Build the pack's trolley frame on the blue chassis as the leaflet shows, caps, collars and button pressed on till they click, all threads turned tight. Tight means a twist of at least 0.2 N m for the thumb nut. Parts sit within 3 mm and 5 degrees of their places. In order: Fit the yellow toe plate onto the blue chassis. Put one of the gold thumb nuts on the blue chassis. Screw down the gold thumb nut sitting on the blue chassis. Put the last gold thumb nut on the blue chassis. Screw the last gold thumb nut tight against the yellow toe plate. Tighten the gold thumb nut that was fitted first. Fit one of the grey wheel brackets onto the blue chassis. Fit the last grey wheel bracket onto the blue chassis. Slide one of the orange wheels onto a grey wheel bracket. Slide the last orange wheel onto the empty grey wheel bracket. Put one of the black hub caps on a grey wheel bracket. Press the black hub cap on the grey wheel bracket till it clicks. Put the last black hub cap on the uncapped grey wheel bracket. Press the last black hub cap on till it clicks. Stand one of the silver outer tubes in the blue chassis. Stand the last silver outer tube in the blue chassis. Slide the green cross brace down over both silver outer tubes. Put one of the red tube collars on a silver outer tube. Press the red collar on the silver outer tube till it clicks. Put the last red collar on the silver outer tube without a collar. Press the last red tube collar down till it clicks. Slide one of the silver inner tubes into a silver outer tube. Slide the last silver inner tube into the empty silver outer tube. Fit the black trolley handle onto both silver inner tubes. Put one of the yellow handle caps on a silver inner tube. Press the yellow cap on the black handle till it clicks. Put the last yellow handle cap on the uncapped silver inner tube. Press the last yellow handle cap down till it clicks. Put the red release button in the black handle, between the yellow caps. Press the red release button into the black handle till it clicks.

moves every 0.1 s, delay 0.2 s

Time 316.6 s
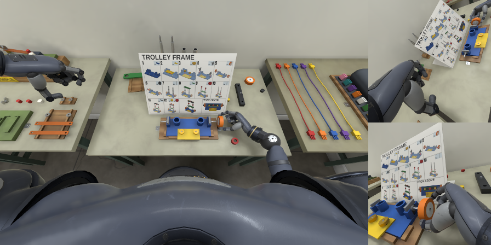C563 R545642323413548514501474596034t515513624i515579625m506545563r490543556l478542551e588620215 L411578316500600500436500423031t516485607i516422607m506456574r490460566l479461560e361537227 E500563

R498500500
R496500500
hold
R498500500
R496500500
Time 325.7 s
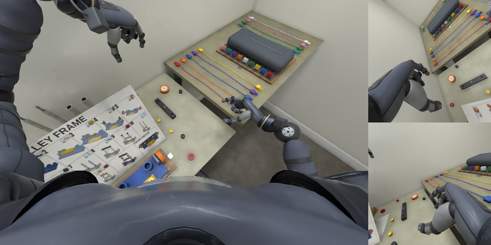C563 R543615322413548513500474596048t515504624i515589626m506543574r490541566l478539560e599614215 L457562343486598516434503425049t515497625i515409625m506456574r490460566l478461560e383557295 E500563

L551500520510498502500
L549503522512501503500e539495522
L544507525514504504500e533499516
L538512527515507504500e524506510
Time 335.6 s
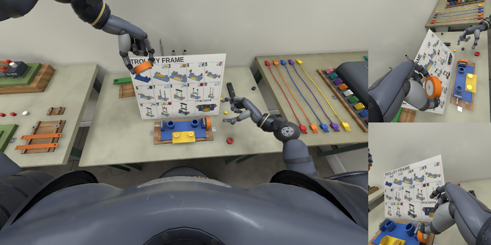C563 R542614322413548513500474596048t515504624i515589626m506543574r490541566l478539560e599614216 L465570336509596472429487431035t515488624i515422625m506455563r490457556l478458551e379524286 E500563

L501501501
R501500500 L502501501
hold
hold
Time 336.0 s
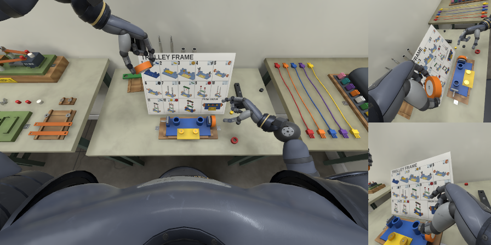C563 R542615322413548513500474596048t515504624i515589626m506543574r490541566l478539560e599614216 L465570336509596472429487431035t515488624i515422625m506455563r490457556l478458551e379524286 E500563

hold
hold
hold
hold
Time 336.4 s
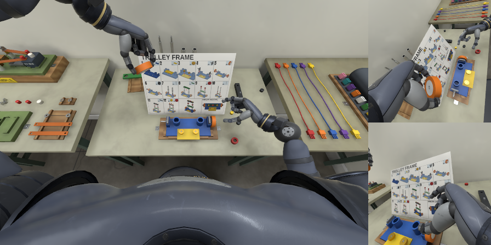C563 R542614322413548513500474596048t515504624i515589626m506543574r490541566l478539560e599614215 L466570336508596472429486431035t515488624i515422625m506455563r490457556l478458551e379524286 E500563

L499513497498495497500
L498528493495490494500
L496537491494487491500
L496540492494485490500
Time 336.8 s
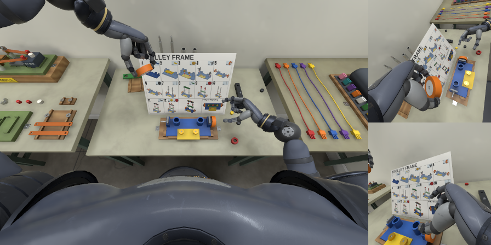C563 R542615322413548513500474596048t515504624i515589626m506543574r490541566l478539560e598614215 L465574335513595471432487428035t515488624i515422625m506455563r490457556l478458551e378525286 E500563

L497541492494484490500e488518487
L497541492495484491500
L497541493495485491500
L496542494495485490500
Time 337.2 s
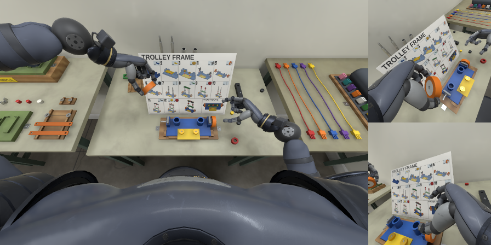C563 R543614322413548513500474596048t515504624i515589626m506543574r490541566l478539560e599614215 L465589332530589467445488417035t515488624i515422625m506455563r490457556l478458551e373534280 E500563

L496542494495485490500
L495541494495485490500e495516492
L495541494495485490500
L495540495495485489500
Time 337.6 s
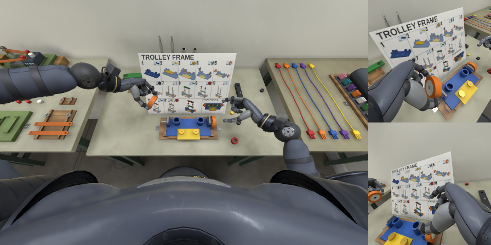C563 R543614322413548513500474596048t515504624i515589626m506543574r490541566l478539560e599614215 L464609329553580470466488407035t515488624i515422625m506455563r490457556l478458551e369543276 E500563

L495539495494486489500
L495537495494486489500
L496535494494487488500
L497533494494488488500
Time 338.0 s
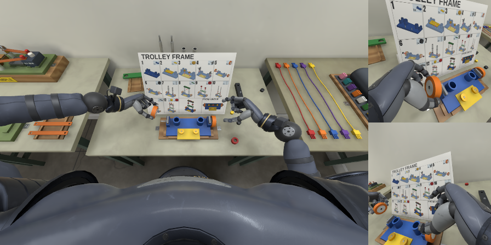C563 R542614322413548513500474596048t515504624i515589626m506543574r490541566l478539560e599614216 L463626327570567477484483403035t515488624i515422625m506455563r490457556l478458551e368551273 E500563

L498530494494489489500
L498526494494490490500
L499516496496494493500
hold
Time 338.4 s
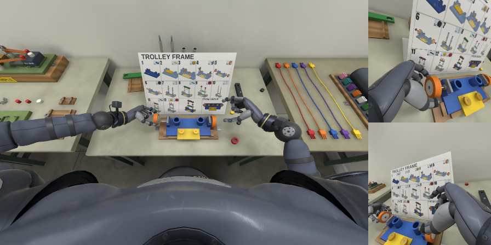C563 R542614322413548513500474596048t515504624i515589626m506543574r490541566l478539560e599614216 L463639324584552485498476403035t515488624i515422625m506455563r490457556l478458551e367567267 E500563

hold
hold
hold
L502500499500499500500
L504501500
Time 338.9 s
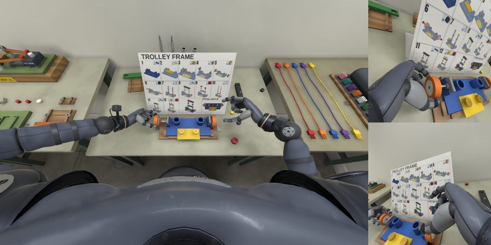C563 R542614322413548513500474596048t515504624i515589626m506543574r490541566l478539560e599614215 L463642324587548487500474404035t515488624i515422625m506455563r490457556l478458551e367572264 E500563

L504501499
L502500500
L503500500
L505499500
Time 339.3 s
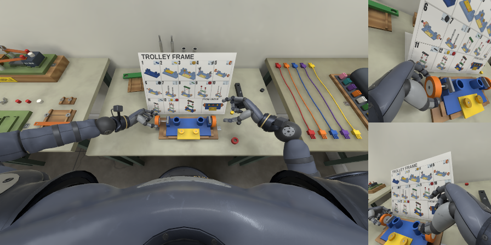C563 R542614322413548513500474596048t515504624i515589626m506543574r490541566l478539560e599614216 L464642324587548488501474404035t515488624i515422625m506455563r490457556l478458551e368574263 E500563

L506499500
L506500500
L506500500
L506500500
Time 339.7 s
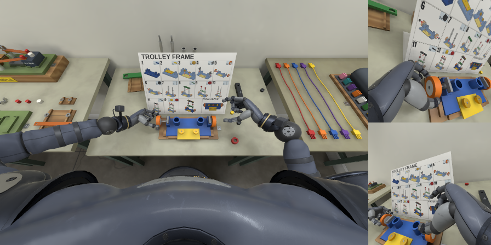C563 R542614322413548513500474596048t515504624i515589626m506543574r490541566l478539560e599614216 L465642324587548488501474404035t515488624i515422625m506455563r490457556l478458551e368576262 E500563

L505500500e502504500
L505500500e502504499
L506500500e503505500
L506500500e502505500
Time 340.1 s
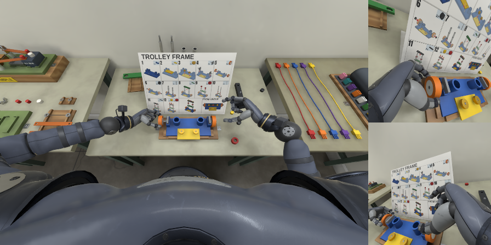C563 R542614322413548513500474596048t515504624i515589626m506543574r490541566l478539560e599614215 L468642324587548488501474404035t515488624i515422625m506455563r490457556l478458551e369579262 E500563

L506499500e502505500
L506500500e502505500
L505500500e502505500
L503500500e501503499
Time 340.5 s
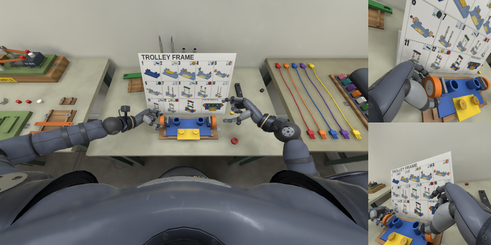C563 R542615322413548513500474596048t515504624i515589626m506543574r490541566l478539560e599614215 L471642324587548488501474404035t515488624i515422625m506455563r490457556l478458551e371581262 E500563

Le501502499
hold
hold
Lt501484498i501516497
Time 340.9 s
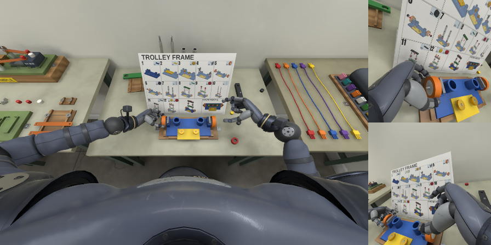C563 R542614322413548513500474596048t515504624i515589626m506543574r490541566l478539560e599614215 L472642324587548488501474404035t515488624i515422625m506455563r490457556l478458551e371583262 E500563

Lt500495500i500506500
L500500499501500500500t500501500i500499500
Lt500502500i500498500
Lt500503500i500497500
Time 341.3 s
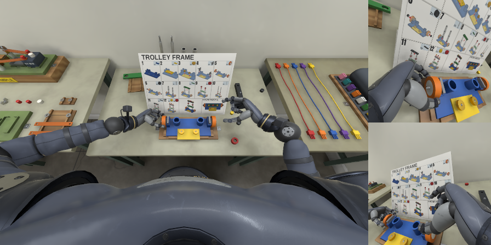C563 R542615322413548513500474596048t515504624i515589626m506543574r490541566l478539560e599614215 L472642324587548488501474404035t515489624i515422625m506455563r490457556l478458551e371583262 E500563

L499499501t500504500i500496500
L493493502t500507500i500491500m500501505r500502504l500501504
L487486502t500504500m500502507l500501503
L485483502m500501509r500502507l501502506
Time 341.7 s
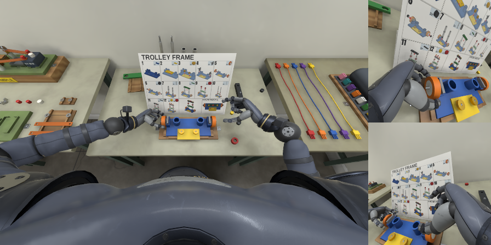C563 R542615322413548513500474596048t515504624i515589626m506543574r490541566l478539560e599614215 L472642324587548488501474403041t515493624i515417626m506455563r490457556l478458551e371583262 E500563

L486484501499500500500m500500506l500501503
L491491501m500499504r500500504l500500503
Lr500500502l500500502
Lr500500502
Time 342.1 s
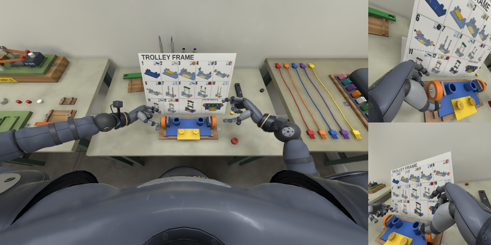C563 R542615322413548513500474596048t515504624i515589626m506543574r490541566l478539560e599614215 L465635325587548488501474403047t515496624i515411626m506457572r490460563l478460557e367574262 E500563

Lm500500501r500500502
R502500501500500499500t500505500i500497500 L500498499500500501500l500500501
R510503508499501494500t500512500i500489500 L495492496502504506500e496481505
R518506516498501488500t500512500i500489500 L489487493503509511500e494467508
R524507521498501485500t500511500i500489500 L486485492504511513500e494464505
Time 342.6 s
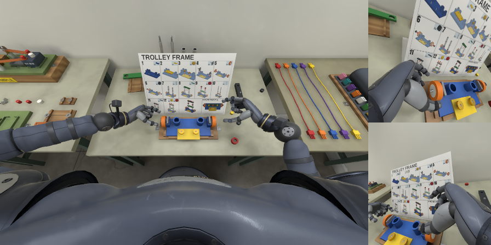C563 R543615322413548513500474596047t515505624i515589626m506543574r490541566l478539560e599614216 L465635325587549488501474403048t515496624i515411626m506456574r490459565l478460558e367572262 E500563

R527508523497501483500t501501500i501498500l500500499 L488485490504512512500
R528508524497501482500t501507499i501492499m500500498r500500499l500501498 L488483489504513512500
R528508524498501481500t500502500i500496500m500501500r500500501l501500500 L487483489504513511500
R528509524499501481500t500503500m500500501 L488483488505511510500
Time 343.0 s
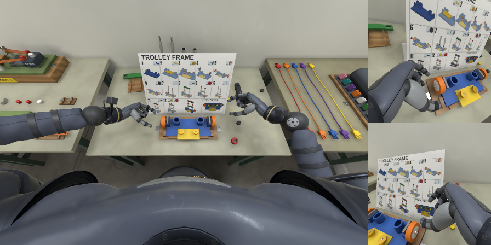C563 R551618329423563512497477597028t515517624i515577626m506543574r490541566l478539560e607610225 L460630321576562480493478403048t515496624i515411626m506456574r490459566l478460559e364558264 E500563

R527509524499501482500t500503500i500496500m500500501r500500501 L490485487505509509500
R527509523499501482500t500512498i501487497m500500498r500500497l500500498 L495490492503505506500
R527509523499500481500t500501500i500501500m500501500r500499500l500501500
R526509524499500481500t500497501i500504501m500500501 L500500500
